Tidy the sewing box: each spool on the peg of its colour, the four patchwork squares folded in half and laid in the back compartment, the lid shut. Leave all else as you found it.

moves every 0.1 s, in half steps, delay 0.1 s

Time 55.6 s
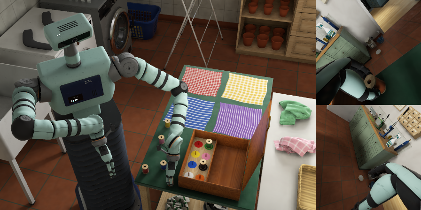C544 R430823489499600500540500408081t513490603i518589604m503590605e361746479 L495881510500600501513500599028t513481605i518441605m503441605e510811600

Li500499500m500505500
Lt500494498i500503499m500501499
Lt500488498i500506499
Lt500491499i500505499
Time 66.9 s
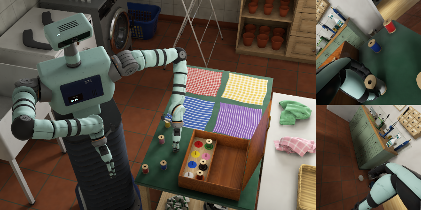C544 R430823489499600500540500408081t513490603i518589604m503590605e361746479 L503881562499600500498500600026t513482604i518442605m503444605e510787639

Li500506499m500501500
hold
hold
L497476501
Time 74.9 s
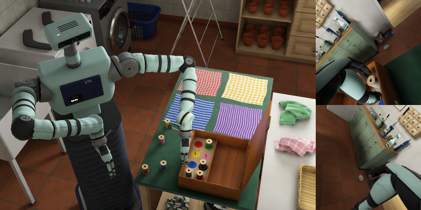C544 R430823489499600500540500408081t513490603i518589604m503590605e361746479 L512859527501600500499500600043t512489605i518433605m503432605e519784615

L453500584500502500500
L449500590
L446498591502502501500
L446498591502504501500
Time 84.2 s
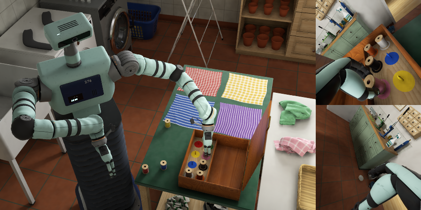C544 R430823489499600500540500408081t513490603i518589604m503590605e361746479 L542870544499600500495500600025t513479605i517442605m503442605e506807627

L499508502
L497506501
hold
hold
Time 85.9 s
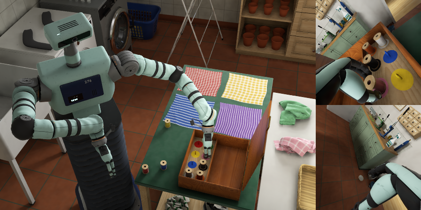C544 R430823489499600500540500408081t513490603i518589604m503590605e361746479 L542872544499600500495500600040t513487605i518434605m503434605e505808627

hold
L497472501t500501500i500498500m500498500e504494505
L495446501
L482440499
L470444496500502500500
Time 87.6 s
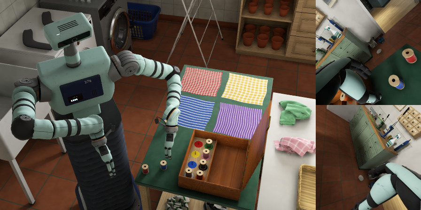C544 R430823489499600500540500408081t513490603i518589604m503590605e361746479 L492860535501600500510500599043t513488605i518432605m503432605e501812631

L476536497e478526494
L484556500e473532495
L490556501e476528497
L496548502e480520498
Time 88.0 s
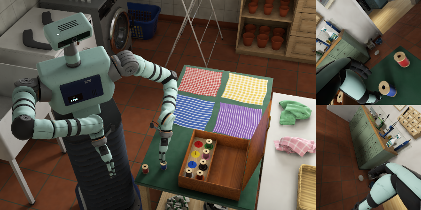C544 R430823489499600500540500408081t513490603i518589604m503590605e361746479 L487869534501600500512500599043t513488605i518432605m503432605e496818630

L499540502e484514495
L499532502e487512495
L497524501e490510497
L497516501e495508497
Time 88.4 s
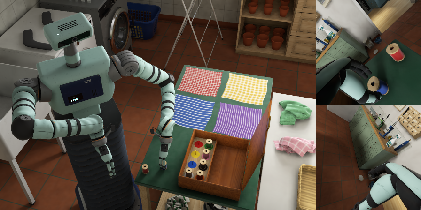C544 R430823489499600500540500408081t513490603i518589604m503590605e361746479 L487879534500600500512500599043t513488605i518432605m503432605e492822629

Le498504499
hold
hold
hold
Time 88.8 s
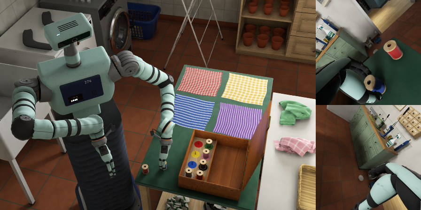C544 R430823489499600500540500408081t513490603i518589604m503590605e361746479 L487881534501600500512500599043t513488605i518432605m503432605e492823629

Lt500495500i500505500m500505500
hold
Lt500495500m500505500
Lt500495500i500504500m500505500
Lt500495500i500504500m500505500
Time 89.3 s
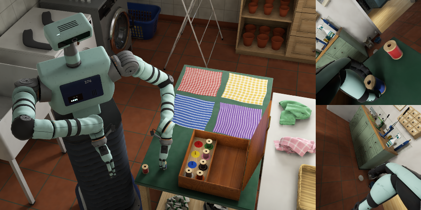C544 R430823489499600500540500408081t513490603i518589604m503590605e361746479 L487881534501600500512500599034t513484605i518437605m503437605e492823629

Li500504500m500505500
Lt500495500i500504500m500505500
Lt500500499i500504501m500501500
Lt500497499i500501500m500501499
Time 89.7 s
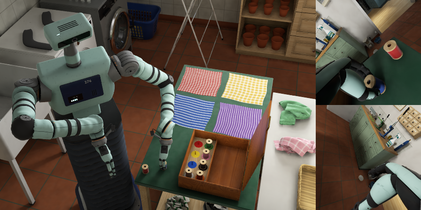C544 R430823489499600500540500408081t513490603i518589604m503590605e361746479 L487881534501600500512500599027t513481605i518441605m503442606e492823629

Lt500492498i500502499m500502499
Lt501488497i500504498m500504498
Lt501488498i500506499
hold
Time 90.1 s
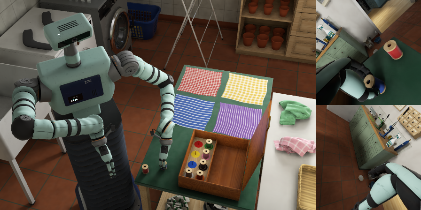C544 R430823489499600500540500408081t513490603i518589604m503590605e361746479 L487881534501600500512500599025t513479604i518441605m503442605e492823629

Li499506499m501505499
hold
hold
L497476501
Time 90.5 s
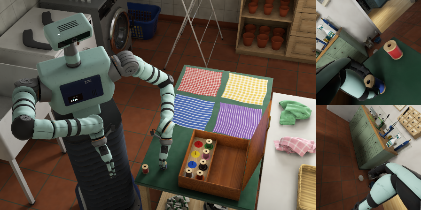C544 R430823489499600500540500408081t513490603i518589604m503590605e361746479 L487881534501600500512500599025t513479605i518442605m503442605e492823629

L497452501
L497440501
L497436501
L500428500
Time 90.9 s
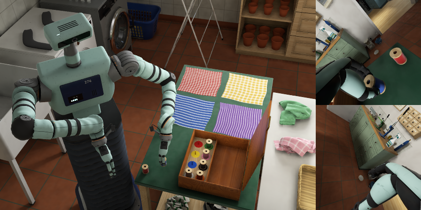C544 R430823489499600500540500408081t513490603i518589604m503590605e361746479 L487871534501600500512500599025t513479605i517442605m503442605e495820630

L504422500e531468500
L509434501e527468497
L517452499e525470496
L538472499e523472497
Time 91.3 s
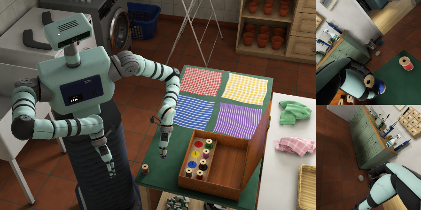C544 R430823489499600500540500408081t513490603i518589604m503590605e361746479 L489857534501600500512500599025t513479605i517442605m503442605e501813630

L557488499e520472498
L574494497499502502500e520472493
L586496495e521474492
L584496496500500500500e519480488
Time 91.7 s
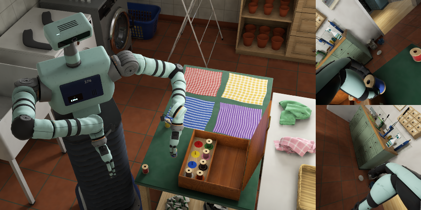C544 R430823489499600500540500408081t513490603i518589604m503590605e361746479 L503854534500600500513500599025t513479605i517442605m503442605e506807629

L575494496e515484486
L559500498e508494486
L542508499
L528526500
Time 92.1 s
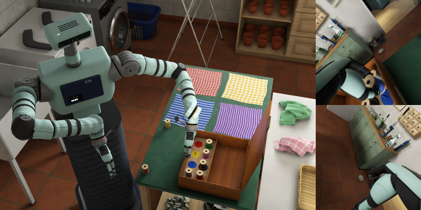C544 R430823489499600500540500408081t513490603i518589604m503590605e361746479 L519855533499600500513500599025t513479605i517442605m503442605e509803626

L519542500
L509534501
L499516502
L496504502
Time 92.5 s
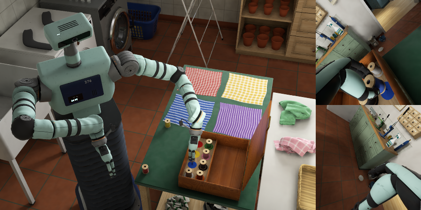C544 R430823489499600500540500408081t513490603i518589604m503590605e361746479 L523863532499600500513500599025t513479605i517442605m503442605e508807624

hold
hold
L497498501
L498502499
L498504496
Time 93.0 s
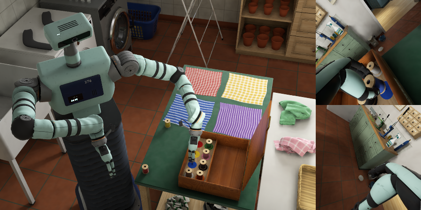C544 R430823489499600500540500408081t513490603i518589604m503590605e361746479 L523864533500600500513500599025t513479605i517442605m503442605e507808624

L498506496
L499506497t499490497i500506498
L498506499
L497506501
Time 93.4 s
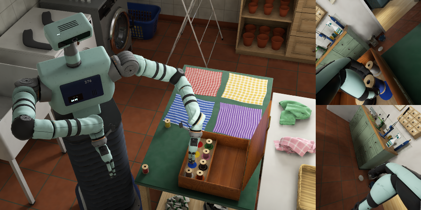C544 R430823489499600500540500408081t513490603i518589604m503590605e361746479 L523866532500600500513500599025t513479605i518442605m503442605e507809623

L497506501
L497508501
L496508502
L496506502t502489498i500505499
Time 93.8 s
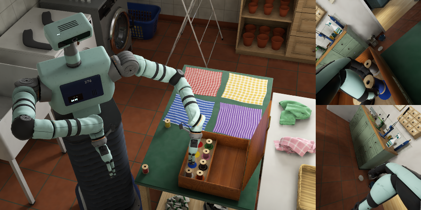C544 R430823489499600500540500408081t513490603i518589604m503590605e361746479 L523868532500600500513500599025t512480604i518442605m504442605e506810622

L497508501
L497508501
L499508502
L497508501
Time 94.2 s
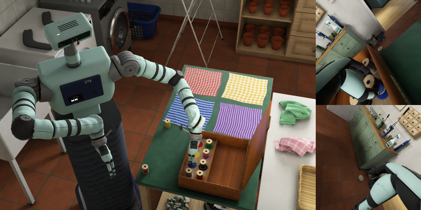C544 R430823489499600500540500408081t513490603i518589604m503590605e361746479 L523871532500600500513500599025t513479604i518442605m504442605e505812622

L497504501
hold
hold
hold
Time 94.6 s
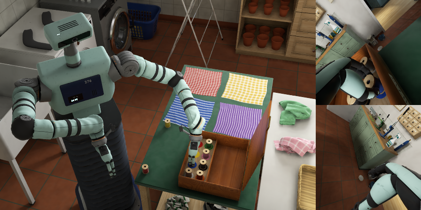C544 R430823489499600500540500408081t513490603i518589604m503590605e361746479 L523872532500600500513500599025t513479604i518442605m504442605e505812621

Lt500495499i500503499m500502499
Lt500501500i500501500m500501500
Li500499500m500499500
Lt500501500i500498500m500498500
Lt500501500i500497500m500497500
Lt500503500i500497500m500497500
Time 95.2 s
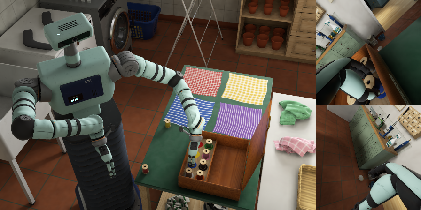C544 R430823489499600500540500408081t513490603i518589604m503590605e361746479 L523872532500600500513500599028t513481605i518441605m503441606e505812622

Lt500506500i500494500m500494500
hold
Li499497500
hold
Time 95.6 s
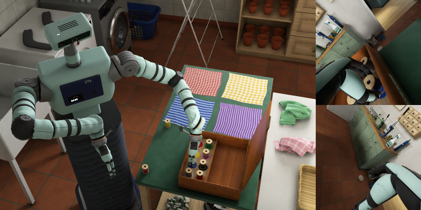C544 R430823489499600500540500408081t513490603i518589604m503590605e361746479 L523872532500600500513500599038t513486605i518435605m503435606e505812622

hold
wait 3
L496474502t500502500i500498500m500499500
L496450502
L492440509
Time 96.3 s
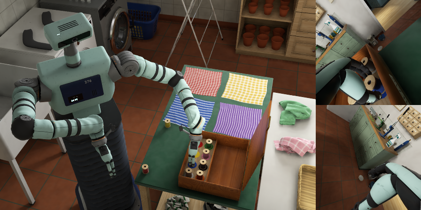C544 R430823489499600500540500408081t513490603i518589604m503590605e361746479 L523870532500600500513500599041t513488604i517434605m503434606e505811622

L489442519
L486462531500498500500e499478532
L483484541
L479496551500496500500
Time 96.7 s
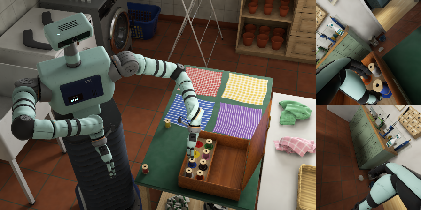C544 R430823489499600500540500408081t513490603i518589604m503590605e361746479 L521860536500600500512500599043t512489605i518433605m503433606e507805628

L474498559502494501500
L469498568501496503500
L467498576500496500500e464482569
L464498584500494500500e453480575
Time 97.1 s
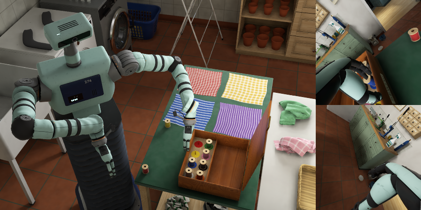C544 R430823489499600500540500408081t513490603i518589604m503590605e361746479 L516859549500600500509500600043t512489604i518433605m503433606e503800641

L463500590e446476575
L461500593500496500500
L461500593500494500500
L462500591502494501500
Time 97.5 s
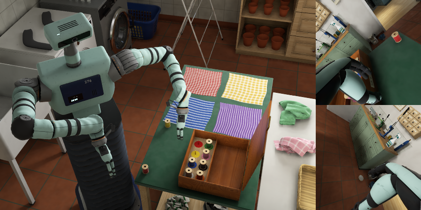C544 R430823489499600500540500408081t513490603i518589604m503590605e361746479 L508859568500600499505501600043t512489605i518433605m503433606e490795658

L463500590502496501500
L465500586500496500500e423466552
L466500580500494500500e412484543
L470500570502494501500e406502533
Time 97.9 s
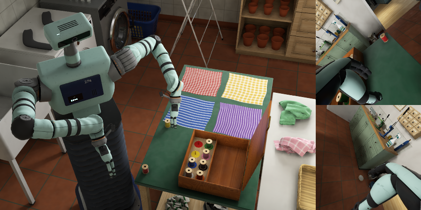C544 R430823489499600500540500408081t513490603i518589604m503590605e361746479 L501860588500600499501501600043t512489604i518433605m503433606e474787671

L473500561502496501500e412508522
L478500549500496500500e417518511
L483502541500496500500e420530501
L486508531502496501500e437534493
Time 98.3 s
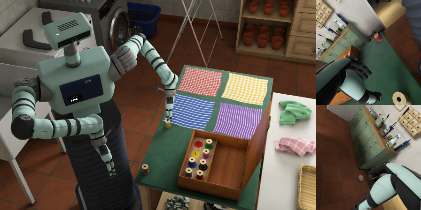C544 R430823489499600500540500408081t513490603i518589604m503590605e361746479 L495860602500600499497501600043t512489605i518433605m503433606e454788677

L489520522e452538488
L494538515e455554478
L494552510e461564468
L495552504e473552470
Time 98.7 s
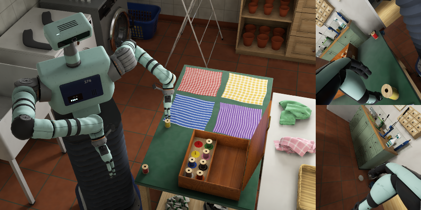C544 R430823489499600500540500408081t513490603i518589604m503590605e361746479 L493866608500600500495500600043t512489604i518433605m503433606e441798673

L497548501e490538478
L498540499
L500532500
L500522500
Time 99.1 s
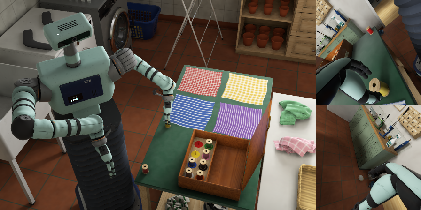C544 R430823489499600500540500408081t513490603i518589604m503590605e361746479 L492877609499600500495500600043t512489604i518433605m503433606e437807668

L498514499
hold
L497498501
hold
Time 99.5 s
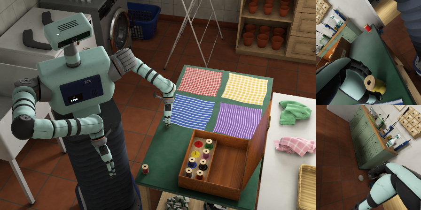C544 R430823489499600500540500408081t513490603i518589604m503590605e361746479 L493881609500600500495500600043t512489604i518433605m503433606e438810667

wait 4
L501496498
hold
hold
hold
